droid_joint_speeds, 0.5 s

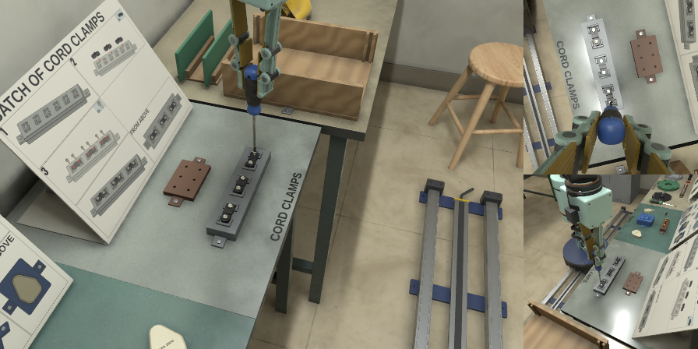R joints 49 46 80 0 54 -117, 624 -682 214, 0 0 -100, 93 -36 0, 32. Torso joints 145. Camera 394 28 726, 21 -67 -71, -96 -29 0

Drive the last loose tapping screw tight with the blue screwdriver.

[0.00, 0.00, 0.02, 0.01, -0.02, 1.36, 1.00, 0.000]
